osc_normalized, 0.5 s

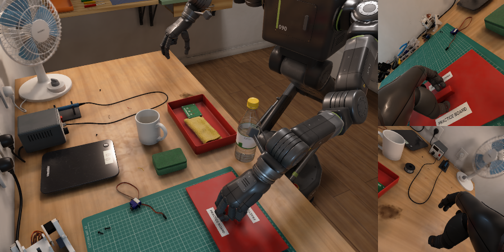R 397 -316 142, 2 -1 -100, 95 -30 2, 66, tips 15 6 125, 24 87 126, 7 87 125, -10 40 66, -21 39 59. L 717 289 29, 2 -1 -100, -95 30 -2, 31, tips 15 -24 124, 24 -70 125, 6 -69 125, -10 -40 66, -21 -39 60. Base. Camera 1092 549 677, -51 -58 -64, -75 66 0

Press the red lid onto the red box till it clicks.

[0.000, 0.000, 0.000, 0.000, 0.000, 0.000, -0.39, 0.000, 0.000, 0.000, 0.000, 0.000, 0.000, 0.000, 0.000, 0.000, 0.000, 0.000, 0.000, 0.000, 0.000, 0.000, 0.000, 0.000, 0.000, 0.000, 0.000, 0.000, 0.59, 0.000, -0.035, -0.001, 0.000, 0.047, 0.003, 0.000, 0.045, 0.000, 0.000, 0.000, 0.000, 0.000, 0.000, 0.000, 0.000, 0.000, 0.000]
